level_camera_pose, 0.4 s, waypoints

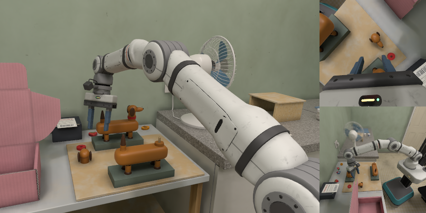R -211 325 862, -6 97 -24, -97 0 26, 54. Camera 445, 1 26 96, 100 -5 0
R447581466494597476403500526054

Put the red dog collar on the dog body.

R439583469485598487434500575054
